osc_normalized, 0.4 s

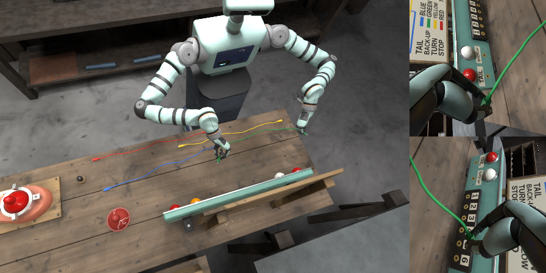R 536 -210 173, 40 -30 -87, 60 80 0, 2, tips 11 29 104, 13 50 105, 6 37 55. L 536 216 175, 40 30 -87, -60 80 0, 3, tips 13 -25 104, 14 -46 106, 6 -37 55. Base. Camera 817 -450 1128, -37 20 -91, 32 95 8

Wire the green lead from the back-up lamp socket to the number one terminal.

[0.267, 0.492, -0.183, 0.016, -0.008, 0.387, 1.00, -0.003, 0.028, -0.011, 0.011, -0.021, -0.010, 0.000, -0.001, -0.009, 0.268, -0.399, -0.186, -0.017, -0.011, -0.400, 1.00, 0.001, -0.029, -0.006, 0.005, 0.028, -0.011, 0.000, -0.006, -0.009, 0.000, 0.000, 0.000]
